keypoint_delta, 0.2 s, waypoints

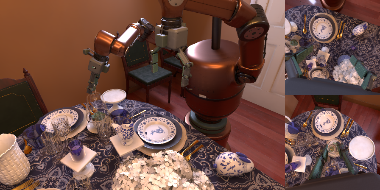R -274 456 795, -40 91 10, 23 0 97, 33. L 86 306 588, 0 100 0, 63 0 -78, 138. Camera 723, -2 54 84, 100 3 0

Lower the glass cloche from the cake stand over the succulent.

R501534501508500532492500468 L500500500501499501501499501
